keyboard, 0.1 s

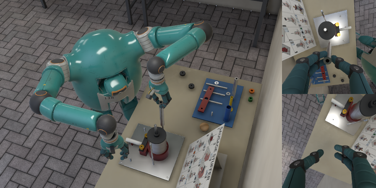R -213 1162 638, -1 100 1, 99 0 13, 27, tips 0 -22 145, 12 22 147, -12 21 147. L -22 1134 879, 3 100 -2, -80 4 60, 7, tips 0 12 145, 12 -12 146, -12 -12 146. Base. Camera 1463, -7 77 63, 100 10 0

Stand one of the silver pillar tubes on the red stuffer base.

L> f16 s1 x7
